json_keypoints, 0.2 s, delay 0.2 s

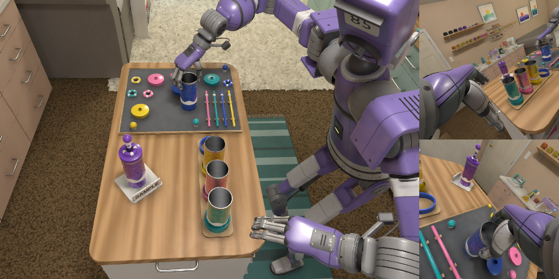R 460 -317 122, 0 0 -100, 95 30 0, 54, tips 15 11 124, 24 80 126, 6 80 125, -10 41 59. L 382 321 222, 21 -36 -91, -80 47 -37, 96, tips 15 12 123, 21 -106 124, 4 -106 125, -13 -107 122. Base. Camera 622 542 849, -18 -62 -76, -97 23 5
{"right": {"points": [460.5, -317.9, 241.9, 424.5, -328.7, 122.0, 495.5, -306.0, 121.8], "thumb": [15.1, 10.6, 124.5], "index": [23.9, 80.4, 125.7], "middle": [6.0, 79.9, 124.9], "ring": [-10.1, 40.6, 59.1]}, "left": {"points": [356.5, 364.2, 331.0, 335.2, 347.7, 200.5, 428.1, 293.3, 243.8], "thumb": [15.0, 12.0, 123.1], "index": [21.1, -105.7, 124.2], "middle": [4.0, -106.2, 125.3], "ring": [-12.6, -106.9, 121.5]}, "base": [0.0, 0.0, 0.000]}

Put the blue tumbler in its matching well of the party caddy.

{"right": {"points": [460.6, -317.9, 250.9, 431.5, -326.4, 131.0, 488.3, -308.3, 130.8], "thumb": [16.3, 33.7, 121.4], "index": [22.7, 68.3, 124.4], "middle": [6.0, 68.8, 122.7], "ring": [-10.1, 42.3, 56.0]}, "left": {"points": [356.7, 364.3, 330.8, 335.4, 347.8, 200.3, 428.3, 293.4, 243.6]}, "base": [0.0, -0.2, 0.000]}
